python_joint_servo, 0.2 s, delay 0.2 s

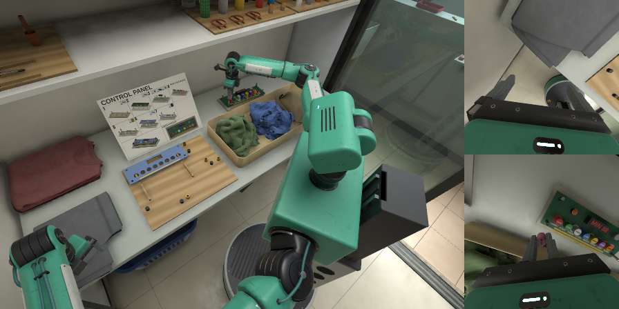R joints 96 73 -95 87 -88 92 9, 569 -560 959, 0 0 -100, 9 -100 0, 19. L joints 116 64 -112 95 101 -90 29, 584 442 1021, 1 0 -100, 0 -100 0, 110. Torso joints 585. Base. Camera 180 417 1752, 20 -59 -78, -91 -40 6
right.servo_j([1.684, 1.283, -1.653, 1.520, -1.536, 1.598, 0.149])
right.gripper.move(0.019)
left.servo_j([2.028, 1.124, -1.956, 1.659, 1.760, -1.575, 0.498])
left.gripper.move(0.110)
torso.move(0.585)
base.move(0.000, 0.000, 0.000)

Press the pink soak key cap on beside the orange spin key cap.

right.servo_j([1.658, 1.405, -1.629, 1.427, -1.565, 1.605, -0.455])
right.gripper.move(0.000)
